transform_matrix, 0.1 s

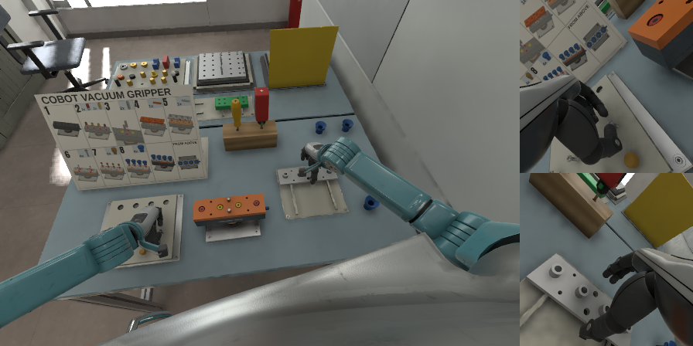R 458 -303 51, 0 0 -100, 98 -17 0, 79, tips 15 0 125, 24 94 126, 6 94 125. L 398 180 28, 0 0 -100, -98 18 0, 7, tips 17 -31 107, 18 -63 108, 6 -43 74. Base. Head -17 56. Camera 88 -21 672, 53 -17 -83, -30 -96 0
right matrix: 0.174 0.985 -0.001 0.458 0.985 -0.174 0.001 -0.303 0.001 -0.001 -1.000 0.051; gripper: 0.079; thumb: 0.015 0.000 0.125; index: 0.024 0.094 0.126; middle: 0.006 0.094 0.125
left matrix: -0.178 -0.984 0.003 0.398 -0.984 0.178 -0.001 0.180 0.000 -0.003 -1.000 0.028; gripper: 0.007; thumb: 0.017 -0.031 0.107; index: 0.018 -0.063 0.108; middle: 0.006 -0.043 0.074
base: 0.000 0.000 0.000
head: -0.301 0.977

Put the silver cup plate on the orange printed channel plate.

right matrix: 0.175 0.985 0.002 0.458 0.985 -0.175 0.000 -0.303 0.000 0.002 -1.000 0.049; gripper: 0.080; thumb: 0.015 -0.001 0.125; index: 0.024 0.095 0.126
left matrix: -0.178 -0.984 0.003 0.398 -0.984 0.178 -0.001 0.180 0.000 -0.003 -1.000 0.029; thumb: 0.018 -0.030 0.107
head: -0.298 0.975
